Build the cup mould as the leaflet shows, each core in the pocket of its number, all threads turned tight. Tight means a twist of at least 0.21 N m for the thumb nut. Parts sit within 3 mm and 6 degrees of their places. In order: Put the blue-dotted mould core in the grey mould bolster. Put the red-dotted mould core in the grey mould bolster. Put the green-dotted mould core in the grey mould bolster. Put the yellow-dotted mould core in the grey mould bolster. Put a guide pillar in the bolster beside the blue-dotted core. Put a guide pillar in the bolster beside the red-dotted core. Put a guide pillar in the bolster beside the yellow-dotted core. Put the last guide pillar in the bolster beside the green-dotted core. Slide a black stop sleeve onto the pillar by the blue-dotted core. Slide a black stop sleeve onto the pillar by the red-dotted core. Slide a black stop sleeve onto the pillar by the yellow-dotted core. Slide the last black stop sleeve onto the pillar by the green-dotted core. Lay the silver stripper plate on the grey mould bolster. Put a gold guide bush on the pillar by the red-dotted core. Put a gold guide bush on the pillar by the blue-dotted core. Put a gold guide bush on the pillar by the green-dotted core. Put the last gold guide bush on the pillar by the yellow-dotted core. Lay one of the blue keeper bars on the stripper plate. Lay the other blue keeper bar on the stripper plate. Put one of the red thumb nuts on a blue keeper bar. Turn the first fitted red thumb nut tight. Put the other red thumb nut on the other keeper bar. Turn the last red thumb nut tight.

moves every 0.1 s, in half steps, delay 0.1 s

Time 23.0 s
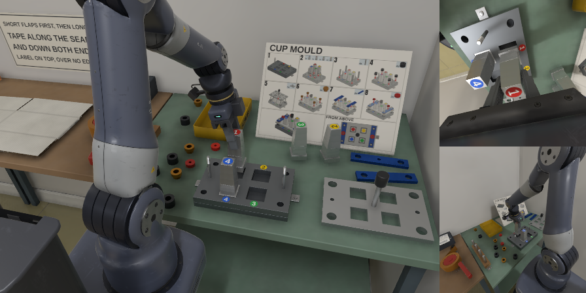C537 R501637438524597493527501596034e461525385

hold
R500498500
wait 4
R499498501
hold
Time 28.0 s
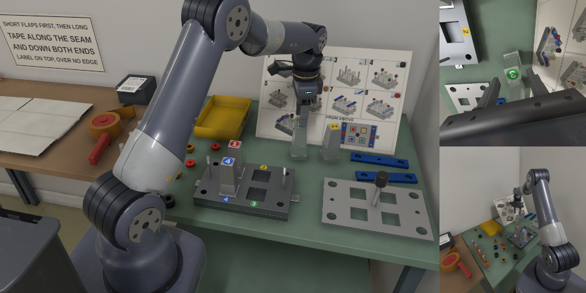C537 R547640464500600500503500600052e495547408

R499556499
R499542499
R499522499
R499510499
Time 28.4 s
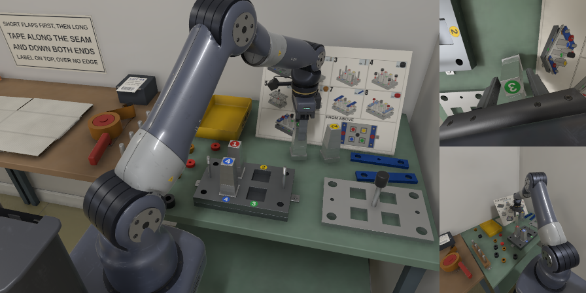C537 R547649464500600500503500600052e497550410

hold
hold
R500498497500500500460
R500498497500500500460
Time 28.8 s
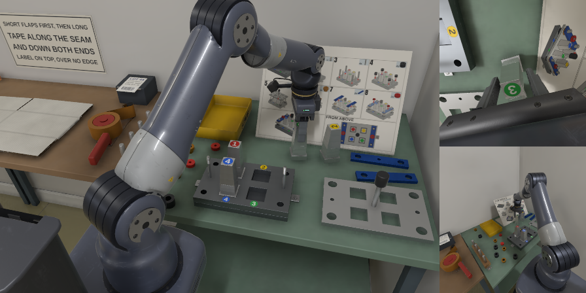C537 R547650464500600500503500600048e497551410

R499498499500500500460
R499498499500500500461
hold
hold
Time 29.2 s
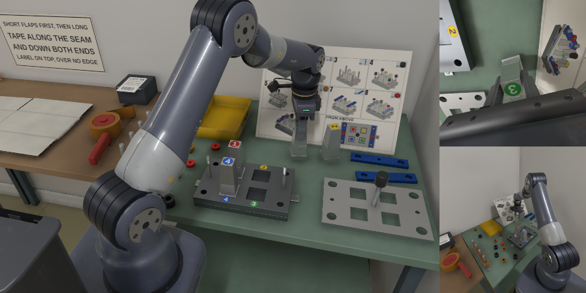C537 R547650464500600500503500600034e497551410

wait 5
R499496499
hold
hold
R497478497
R493458493500496500500
R484442479500484500500
R473438461500470500500
R460450444500456500500
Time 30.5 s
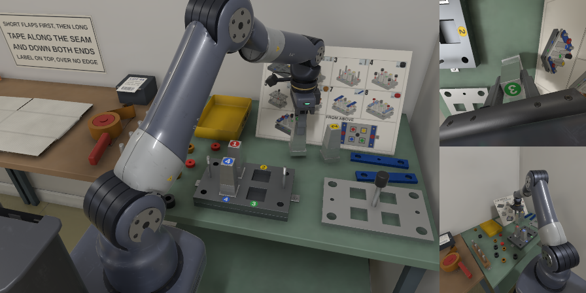C537 R545641461500600500495500600034e492544405

R449466431500444500500
R443478426500440500500
R443480423500440500500
R445480424499440501500
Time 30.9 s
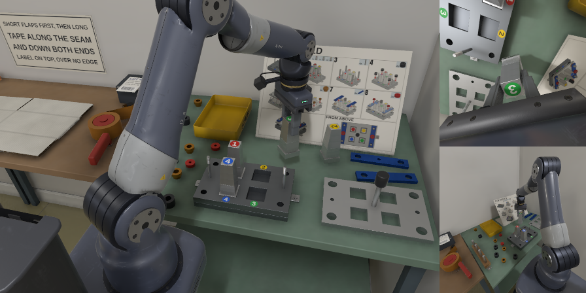C537 R536636449500600500460500592034e484535396

R445480424499440501500
R446482426500440500500
R443482426500440500500
R443486426499440501500
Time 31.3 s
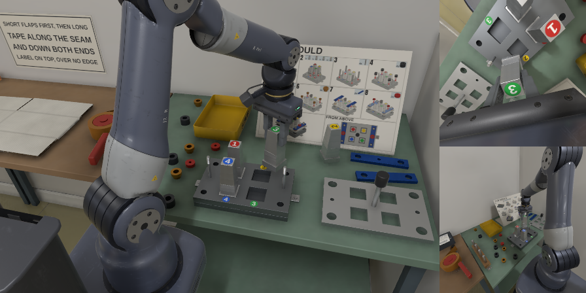C537 R522632430500600501421500561034e470525380

R448494430499442501500
R463514449500458500500
R477532468500476500500
R491532486499488501500
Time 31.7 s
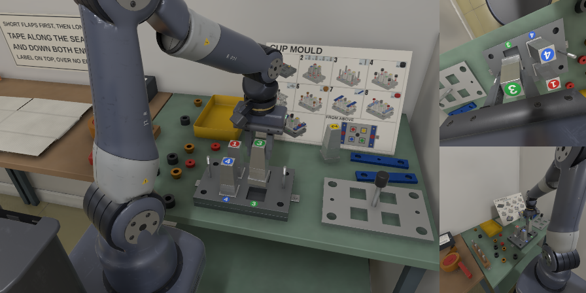C537 R513634417500600501404500529034e464523373

R498518496
R500506500
hold
hold
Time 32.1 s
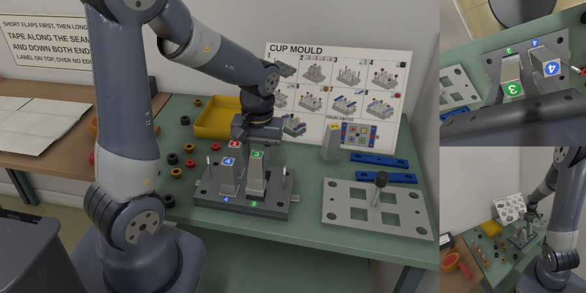C537 R512638416500600500403500526034e465523374

hold
hold
hold
R501498501
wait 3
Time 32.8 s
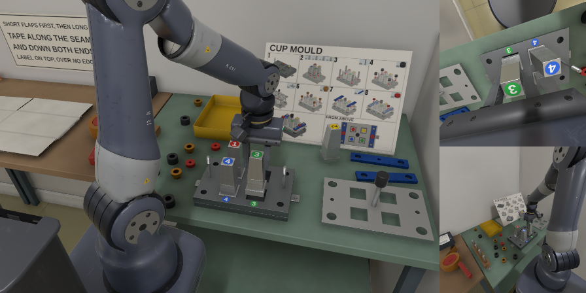C537 R512638417500600500403500526034e466523375

R501506499
R501516499
R501518499
R500516500
R499518499
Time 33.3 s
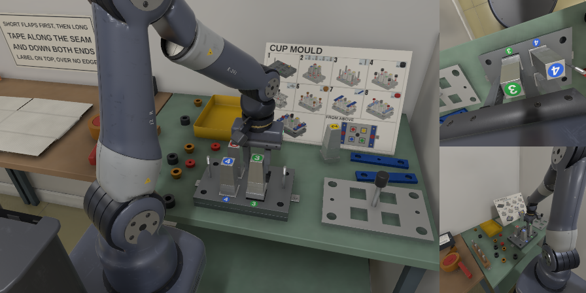C537 R513641416500600500403500526034e468524377

R499520499
R500516500
R500512500
hold
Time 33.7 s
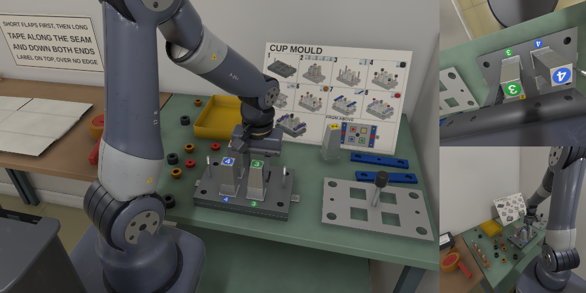C537 R512646417500600500403500526034e470525379

hold
hold
R500502500500500500512
hold
